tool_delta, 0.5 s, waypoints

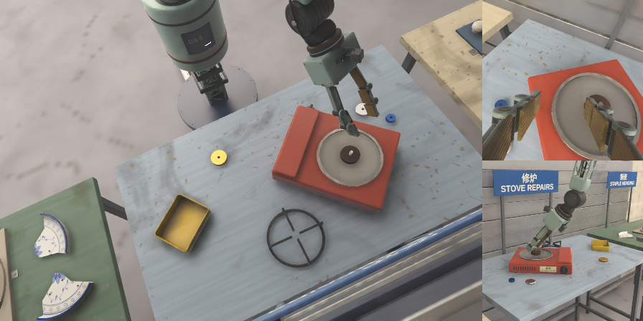R 239 792 448, 45 77 -46, -72 1 -69, 74. Camera 943, -13 91 39, 99 14 0

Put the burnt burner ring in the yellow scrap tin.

R519576529494502505500
